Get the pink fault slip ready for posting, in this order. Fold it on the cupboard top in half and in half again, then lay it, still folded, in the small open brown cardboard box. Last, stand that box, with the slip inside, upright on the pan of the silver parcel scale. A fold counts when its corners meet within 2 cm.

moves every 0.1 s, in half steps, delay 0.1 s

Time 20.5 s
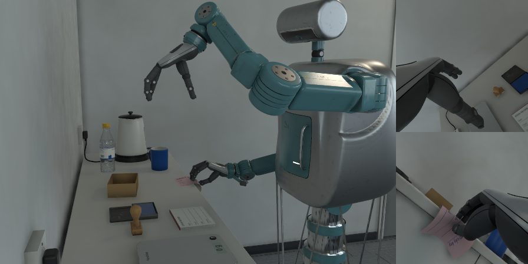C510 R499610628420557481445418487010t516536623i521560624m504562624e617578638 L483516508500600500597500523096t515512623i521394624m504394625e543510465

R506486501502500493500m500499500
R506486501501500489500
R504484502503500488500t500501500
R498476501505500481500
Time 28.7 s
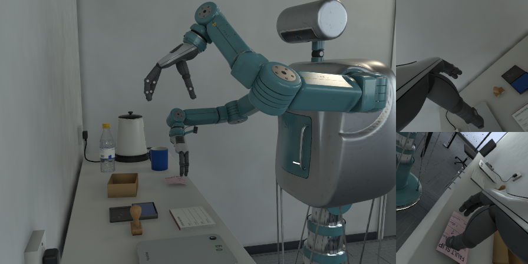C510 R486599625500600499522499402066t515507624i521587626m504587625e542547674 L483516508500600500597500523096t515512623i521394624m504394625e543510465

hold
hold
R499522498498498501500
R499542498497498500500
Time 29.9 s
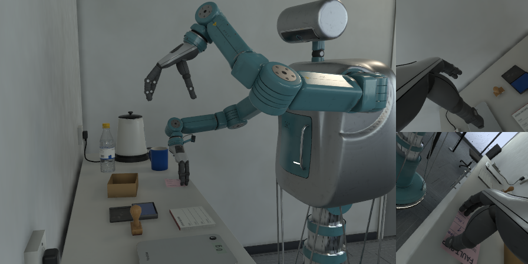C510 R486608624500600499523499403066t516506624i521587626m504587625e542551671 L483516508500600500597500523096t515512623i521394624m504394625e543510465

R499478498i500497500m500496500
R496486498499498498500t500505500m500495500
R495494497t500505500i500496500m500495500
R495496497t500505500i500496500m500495500
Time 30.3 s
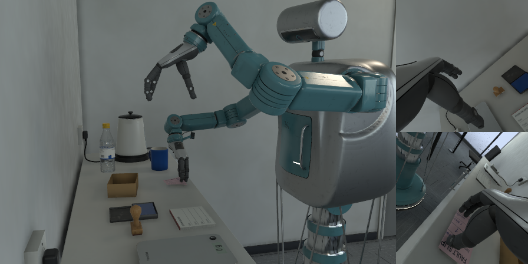C510 R486604624501600498524498403058t515511624i521584626m504582625e542550671 L483516508500600500597500523096t515512623i521394624m504394625e543510465

R495494497500498500500t500504500i500496500m500495500
R495494497t500504500i500494500m500495500
R495496497502498499500t500504500m500495500
R495496497t500506500i500493500m500495500
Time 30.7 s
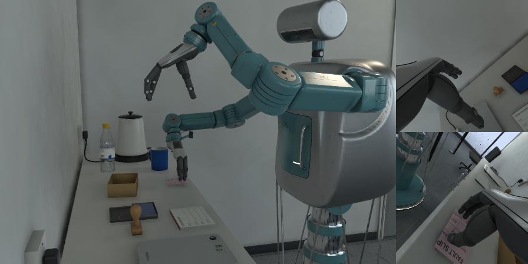C510 R484603623501600498525498403047t515516624i521579626m504576625e540550670 L483516508500600500597500523096t515512623i521394624m504394625e543510465

R495496497500498497500t500504500i500494500m500495500
R496496498t500504500i500494500m500495500
R497496500500498500500t500503500i500495500m500497500
Rt500504500
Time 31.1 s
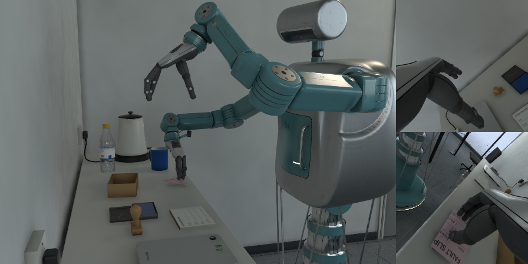C510 R483602623502600499527498404035t515521624i521571626m504570625e538550669 L483516508500600500597500523096t515512623i521394624m504394625e543510465

R500500500t500501500i500497500m500499500
Rt500505499i500495499m500498499
R500502500t500501500i500499500m500499500
R500510500503502507500i500502500m500501500
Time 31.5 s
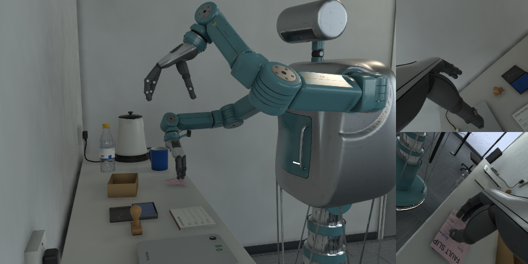C510 R483603623502600499527498404028t516525624i521566625m504568625e538550669 L483516508500600500597500523096t515512623i521394624m504394625e543510465

R502520499506504513500i500503500m500501500
R502520499505502509500
R500516500
R500514500
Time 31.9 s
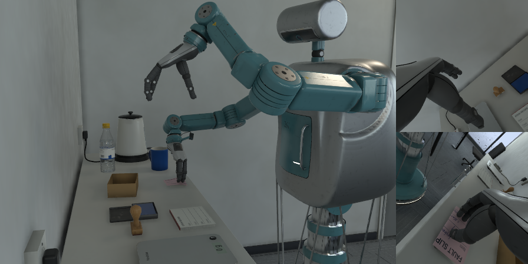C510 R483606623496600502526503403031t515524624i521569625m504569625e540551670 L483516508500600500597500523096t515512623i521394624m504394625e543510465

R501514502500504500500
R501508502500516500500
R501502502500528500500
R501502502500534500500
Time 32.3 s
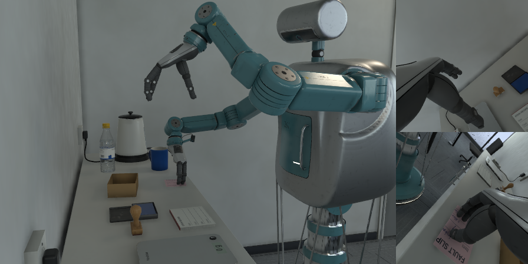C510 R484608623496600502518503402031t515524624i521569625m504569625e542551670 L483516508500600500597500523096t515512623i521394624m504394625e543510465

R501502502500536500500
R501502502501536502500e523486525
R501502502501536502500
R501502502500536500500
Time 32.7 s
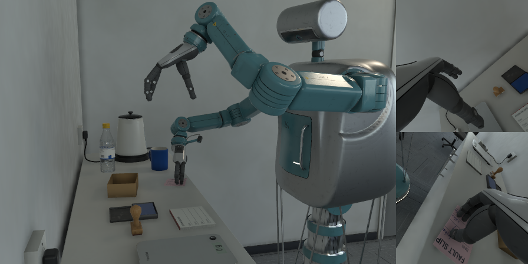C510 R484608623497600504488503401030t515524624i521569625m504569625e548549676 L483516508500600500597500523096t515512623i521394624m504394625e543510465

R501502502500536500500
R501504502500536500500i500501501
R501504502500536500500
R501504502500536500500i500502501
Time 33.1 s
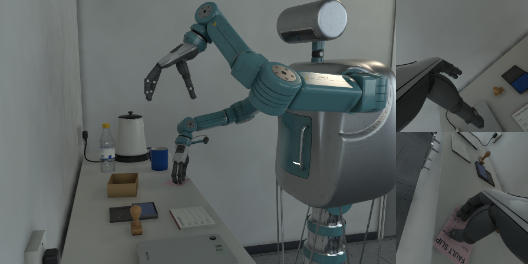C510 R484608623498600504466503406030t515524624i521568625m504569625e551547679 L483516508500600500597500523096t515512623i521394624m504394625e543510465

R501504502500536500500
R501504504500536500500i499503500
R503504503500536500500
R501504502502534499500
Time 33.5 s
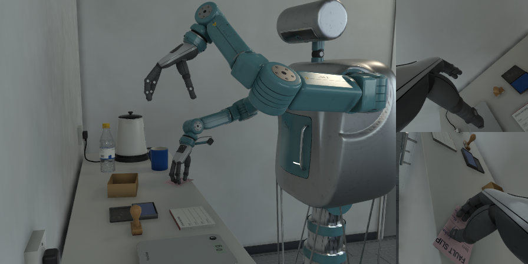C510 R485608624499600504439502421031t515524624i521569625m504569625e555544683 L483516508500600500597500523096t515512623i521394624m504394625e543510465

R501504502502534499500
R500504503500536500500
R501504504501536502500i500502501
R503504503502536499500i501502501
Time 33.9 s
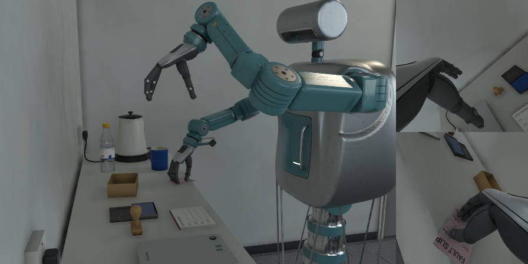C510 R485608624500600504423502436031t515524624i520569625m504569625e557544683 L483516508500600500597500523096t515512623i521394624m504394625e543510465

R503504503502536499500
R501504502502538499500
R501504504502538499500i500501500
R501504504502536499500
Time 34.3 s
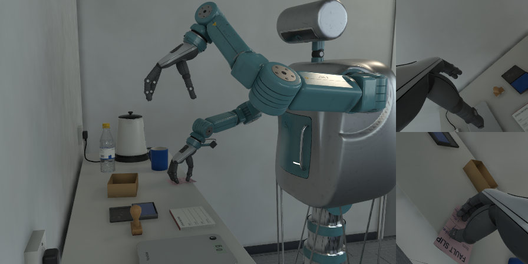C510 R486608624501600503408503462031t515524624i521570626m504569625e559549682 L483516508500600500597500523096t515512623i521394624m504394625e543510465

R501504504503534500500
R500504503501522502500
hold
R501502502502502499500i499500500
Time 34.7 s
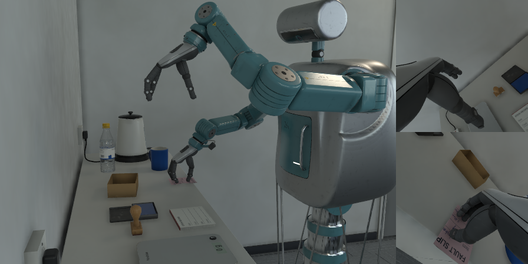C510 R486608624501600503403502477031t515524624i521570626m504569625e561553680 L483516508500600500597500523096t515512623i521394624m504394625e543510465

hold
hold
R501504502502498499500
R503504503500494500500i500499500
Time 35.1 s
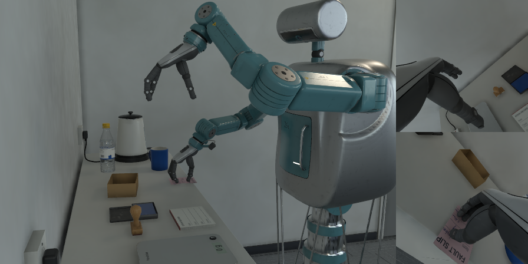C510 R486608624501600504403502477031t515524624i521570626m504569625e561553680 L483516508500600500597500523096t515512623i521394624m504394625e543510465

R505504503499492498500
R507504505500494497500i501499500
R508502504504496492500
R511500504506498485500
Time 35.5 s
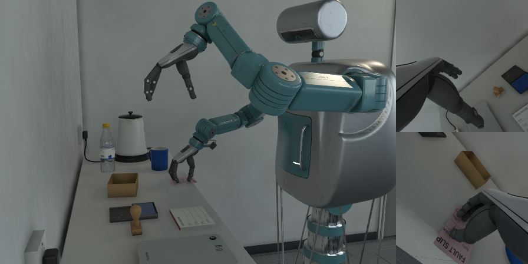C510 R487608625503600504404504473031t515524624i521570626m504569625e560551681 L483516508500600500597500523096t515512623i521394624m504394625e543510465

R517500505
R522502505501500494500i500498499
R526502507
R523502507i500499500
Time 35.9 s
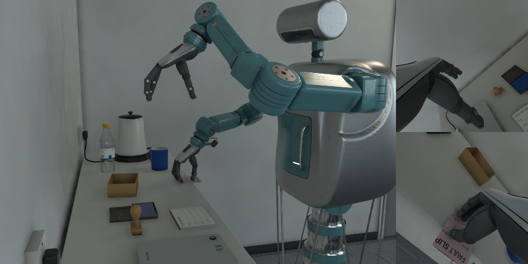C510 R491608626508600506404509473030t515524624i521568625m504569625e561548683 L483516508500600500597500523096t515512623i521394624m504394625e543510465

R515502503
hold
Ri500501500
R500502500
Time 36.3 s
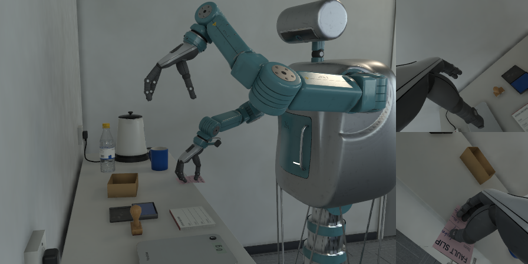C510 R493608627508600505404509473030t515524624i521569625m504569625e562546684 L483516508500600500597500523096t515512623i521394624m504394625e543510465

hold
R503502500500504500500
R507502502497508500500i500501501
R510502502496510501500
R510502502497510500500
hold
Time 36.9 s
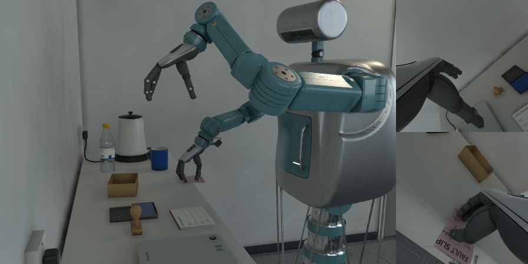C510 R494607627508600503403508477031t515524624i521570626m504569625e563546684 L483516508500600500597500523096t515512623i521394624m504394625e543510465

R503502500499502498500
Ri499500500
hold
hold
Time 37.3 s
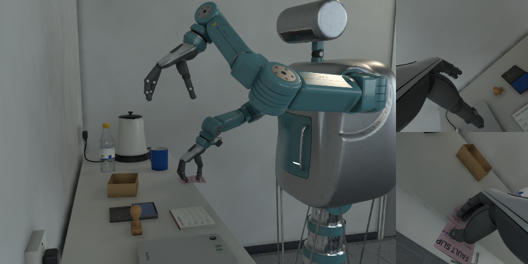C510 R495607627508600502402508480031t515524624i521570626m504569625e564546685 L483516508500600500597500523096t515512623i521394624m504394625e543510465

R507504502498502501500i500499499
R511504504497502505500
R511506504494500518500e527482514
R510508502493500529500
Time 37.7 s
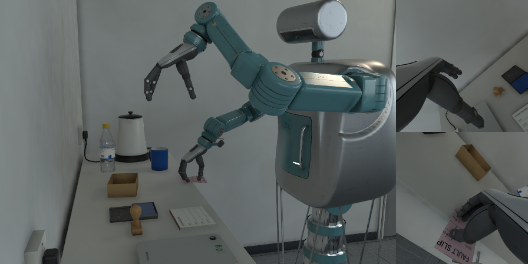C510 R496608627505600500402505480031t515524624i521569625m504569625e566545685 L483516508500600500597500523096t515512623i521394624m504394625e543510465

R508508501491498533500
R506510501492498535500
R506510501494500533500m500501501
R506510501494500533500
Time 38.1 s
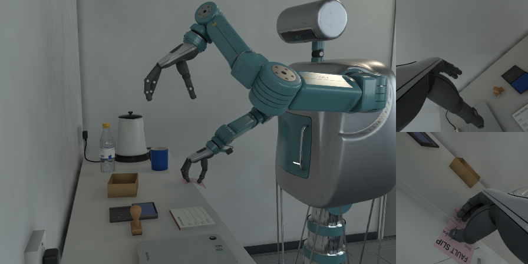C510 R497609627477597494405477480030t515524624i521569625m504569625e581549685 L483516508500600500597500523096t515512623i521394624m504394625e543510465

R504510502492500535500
R505510503492500535500
R505510503494500533500
R504510502494500533500
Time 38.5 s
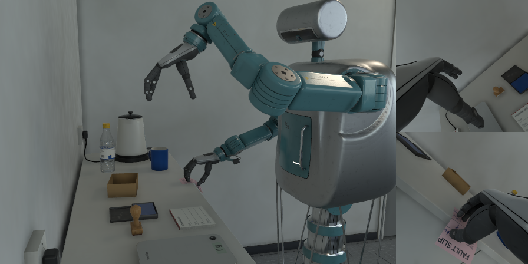C510 R497611627454588488414453482031t515524624i521569625m504570625e600561675 L483516508500600500597500523096t515512623i521394624m504394625e543510465

R504510502492500535500
R504512502494500533500
R504512502494500533500
R503510500494500531500t500502500i500499501m500498500
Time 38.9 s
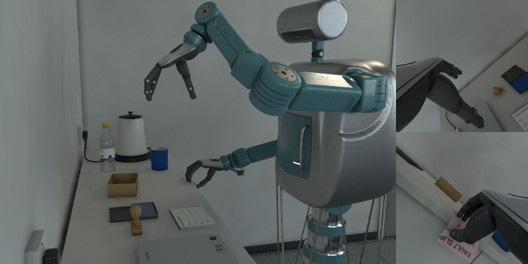C510 R497612628434573484429432484031t515524624i521569625m504570626e614574652 L483516508500600500597500523096t515512623i521394624m504394625e543510465

R504508499495500522500t500504499m500498499
R502502499497500512500t500508499i500497500m500496499
Rt500508499i500495499m500496499
R500500500500498503500t500506499
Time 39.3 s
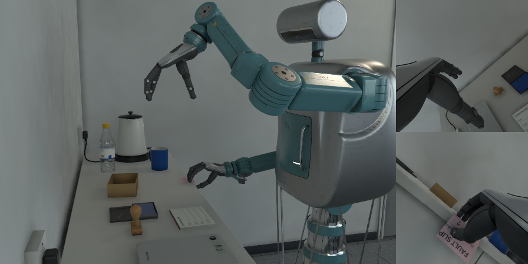C510 R498613627426565482437424486023t515530623i521568625m504568625e615578641 L483516508500600500597500523096t515512623i521394624m504394625e543510465

R500500500498498504500t500504499i500495498m500496499
R501500502498500504500t500503499i500495499
R500500500498500504500
R500502500498500504500e499506483
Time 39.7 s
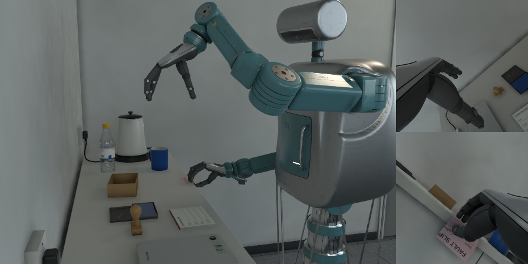C510 R498612627424563481439422486016t516534623i521565625m504565624e615578640 L483516508500600500597500523096t515512623i521394624m504394625e543510465

R500502500499500506500m500498500e499506483
R501500502t500502500e498504488
R501498502500500503500
R503496500i500497499m500498500
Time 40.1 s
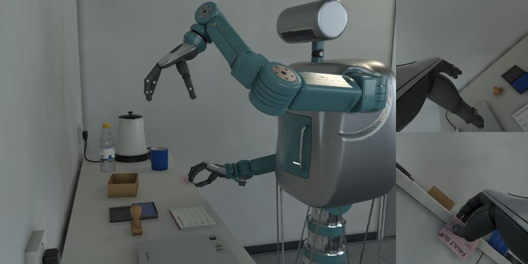C510 R498612628422560481441420487014t516535623i521564625m504564625e615579637 L483516508500600500597500523096t515512623i521394624m504394625e543510465

R503496500500500503500t500502500m500498500
R503496500500500503500i500498500
R503496500500500503500
R503494500500500503500t500502500i500498500m500498500
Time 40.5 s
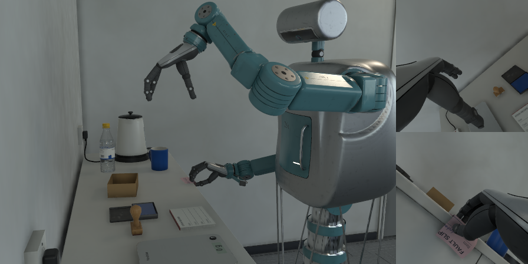C510 R498611628421558481443419487011t516536623i521561624m504562625e616579636 L483516508500600500597500523096t515512623i521394624m504394625e543510465

R503494500498500504500
R503496500t500503500i500498500
R503496500t500503499i500497499m500498499
R504496502t500503499
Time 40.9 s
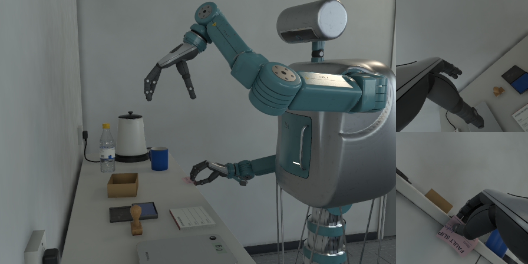C510 R499610628420557480445418487009t516537623i521560624m504560625e616579635 L483516508500600500597500523096t515512623i521394624m504394625e543510465

R504492502500498497500t500503499m500498500
R504486502502498493500i500498500
R504484502504500489500
R503482500503502488500
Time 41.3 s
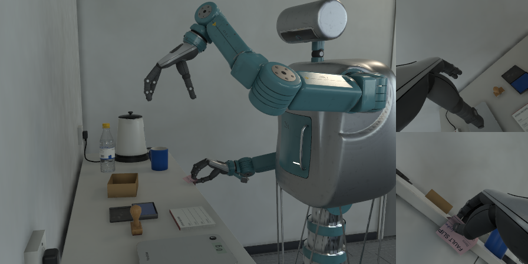C510 R500608628422560480442420486006t516538623i521559624m504559625e618578638 L483516508500600500597500523096t515512623i521394624m504394625e543510465

R497476500503500482500t500503500i500498500m500499500
R494468499506500475500
R489462499507500471500m500498500
R486458496509502470500t500503499i500498499
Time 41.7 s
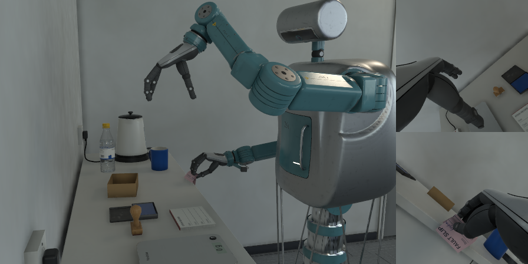C510 R499602628434574483428432483004t516539623i521557624m504558625e615567661 L483516508500600500597500523096t515512623i521394624m504394625e543510465

R483458495509502467500t500503499i500497499m500498499
R486462496509500470500m500498499
R492478496505500481500t500503499i500498500
R497492500502500493500
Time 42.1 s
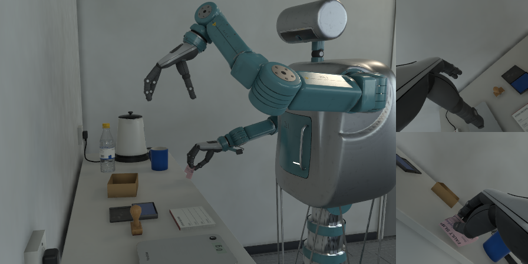C510 R497595627450586488417448480002t516540623i521556624m504557624e600553680 L483516508500600500597500523096t515512623i521394624m504394625e543510465

hold
hold
hold
hold
R461502490e450506504
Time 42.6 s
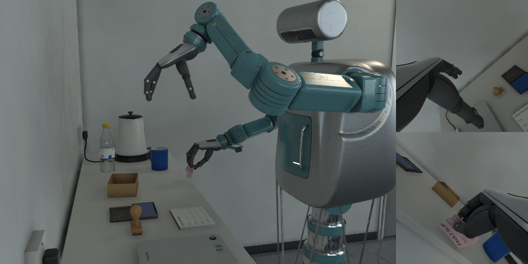C510 R497595627451586488416450480002t516540623i521556624m504557624e597551682 L483516508500600500597500523096t515512623i521394624m504394625e543510465

R421504481
R407508480500500503500
R419516483498500504500
R461530490498500510500
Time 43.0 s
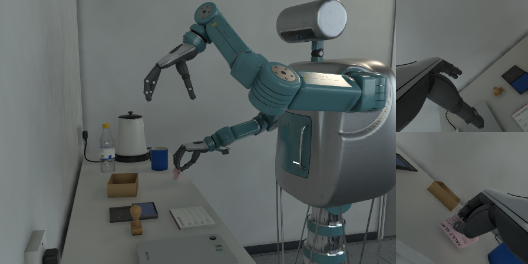C510 R480597624450586488417448481002t516540623i521556624m504557624e580557680 L483516508500600500597500523096t515512623i521394624m504394625e543510465

R502544499496500514500
R528548506498500510500
R531538506501500502500
R517520502503500488500
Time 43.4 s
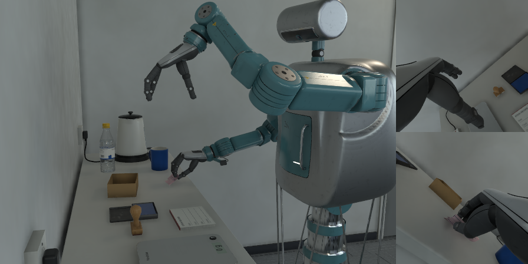C510 R482605624444582487420443481002t516540623i521556624m504557624e587565674 L483516508500600500597500523096t515512623i521394624m504394625e543510465

R502508499504500473500
R494502499506500467500
R494500499510500464500
R497500500510500464500
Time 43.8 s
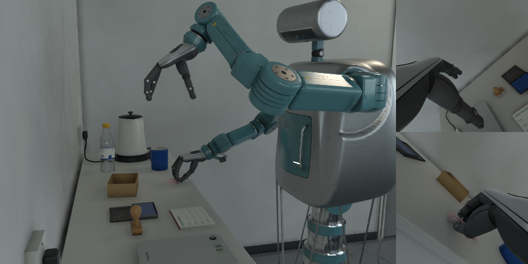C510 R483607624461591490411460480002t516540623i521556624m504557624e579558680 L483516508500600500597500523096t515512623i521394624m504394625e543509465

R497500500508500465500
R494502499508500465500
R494502499508500468500
R500500500506498475500t500502499
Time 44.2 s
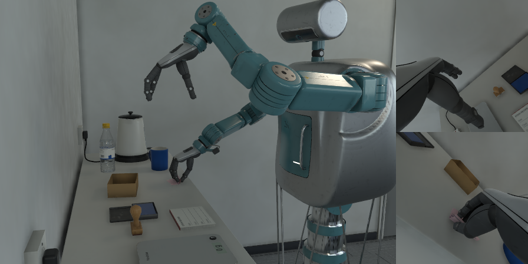C510 R483608624488599498403488478002t516540623i521556624m504556624e562547683 L483516508500600500597500523096t515512623i521394624m504394625e543509465

R503500500503498482500t500502500
R504502499503500488500t499500500i501500500m500500501
R503502500501502489500t499496501i500503501m500503501
R503502500501500489500t499492501i500506501m500506501
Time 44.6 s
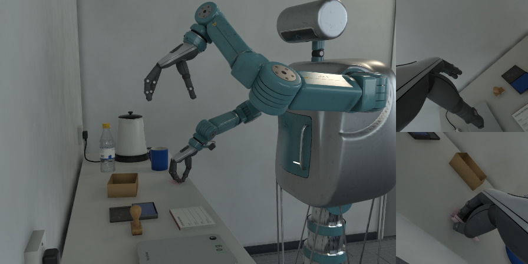C510 R484608624498600500403498477003t516539623i521556624m504556624e559546683 L483516508500600500597500523096t515512623i521394624m504394625e543510465

R504504502503500488500t500494501i500504501m500505501
R503504500504500489500t500492500i500508500m500508500
R506500501502500490500t500497500i500505500m500505500
R512486503501500492500t500493500i500511500m501510500
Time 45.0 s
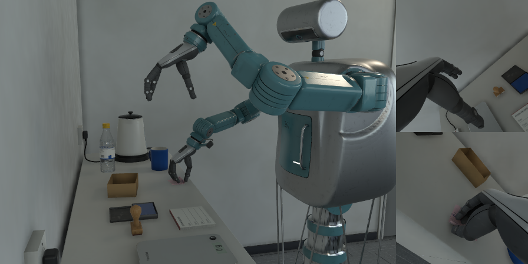C510 R485608624506600502403506477017t515531624i521562625m504563625e557547682 L483516508500600500597500523096t515512623i521394624m504394625e543509465

R519466505t500497500i500507500m501506500
R521454504500500497500t500493500i500507500m500506500
R521456504i500502500m500502500
R512472503
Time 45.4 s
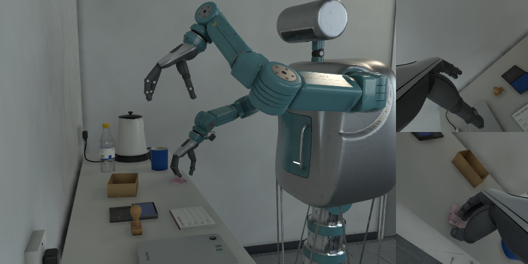C510 R489601625509600502403510478031t515525624i521571625m504571625e556541684 L483516508500600500597500523096t515512623i521394624m504394625e543510465

hold
hold
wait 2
R473502498499488498500t500502500i500499500m500499500
R448504499497474500500t500503500m499500500
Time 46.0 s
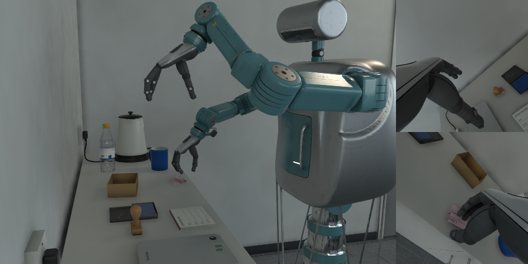C510 R490598626510599502403510476034t515523624i521572625m505571625e556539685 L483516508500600500597500523096t515512623i521394624m504394625e543509465

R439508498497470500500t501512498i500494499m500497499
R446514497496472498500t500503500i500496500m500496500
R465524495499482496500
R483532498502494496500t500500501m500500501
